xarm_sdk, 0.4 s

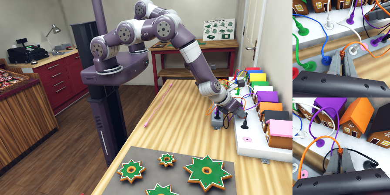R 650 -150 912, 58 41 -70, 58 -81 1, 12. L 543 18 906, 61 -35 -71, -49 -87 1, 11. Base. Camera 543 -915 1359, -36 83 -43, 93 34 -11
right.set_servo_cartesian([649.5, -149.9, 912.1, 179.2, -45.3, 36.0])
right.set_gripper_position(105)
left.set_servo_cartesian([542.8, 17.7, 906.3, 179.6, -44.5, -28.9])
left.set_gripper_position(103)
base.move(0.0, 0.0, 0.0)

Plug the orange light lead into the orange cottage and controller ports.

right.set_servo_cartesian([650.9, -150.0, 910.9, 179.9, -45.1, 35.5])
right.set_gripper_position(241)
left.set_servo_cartesian([544.4, 17.8, 904.4, 178.8, -44.4, -28.4])
left.set_gripper_position(203)
